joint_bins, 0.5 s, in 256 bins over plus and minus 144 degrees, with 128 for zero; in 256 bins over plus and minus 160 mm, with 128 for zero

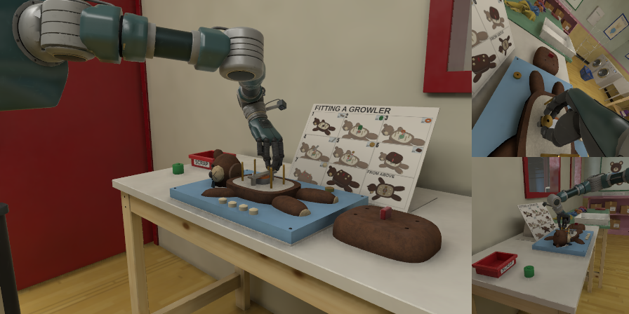R joints 80 47 -100 75 72 -106 155, 526 -374 73, -2 -1 -100, -59 -80 2, 20, tips 15 27 125, 24 62 126, 6 63 126, -10 40 66, -21 40 59. Torso joints 750. Base. Camera -402 -799 308, 84 50 -20, 50 -86 -2

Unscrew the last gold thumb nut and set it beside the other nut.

128 130 127 132 125 130 124 6 129 138 125 127 122 126 128 123 125 128 128 124 128 128 124 128 128 128 128
